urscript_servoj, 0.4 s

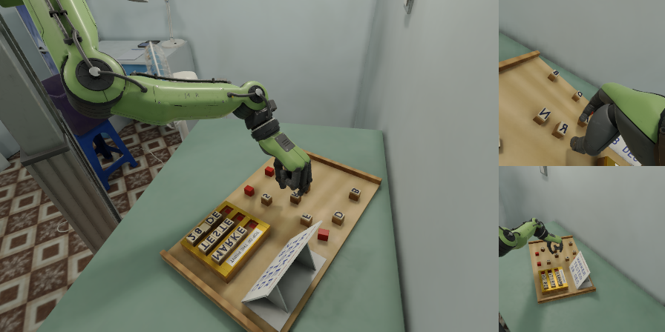R joints -9 41 80 -67 76, 351 -554 890, -11 -9 -99, 34 -94 5, 18, tips 15 24 124, 15 71 125, 6 43 74, -10 40 66. Torso joints 894. Base. Camera 46 -919 1361, 37 67 -64, 84 -54 -8
servoj([-0.1560, 0.7165, 1.4043, -1.1669, 1.3318])
rq_move(208)
set_thumb([0.015, 0.024, 0.124])
set_index([0.015, 0.071, 0.125])
set_middle([0.006, 0.043, 0.074])
set_ring([-0.010, 0.040, 0.066])
set_torso([0.894])
set_base([0.000, 0.000, 0.0000])

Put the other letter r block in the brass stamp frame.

servoj([-0.1444, 0.7143, 1.3846, -1.1517, 1.3269])
rq_move(209)
set_index([0.015, 0.070, 0.125])
set_ring([-0.010, 0.040, 0.065])
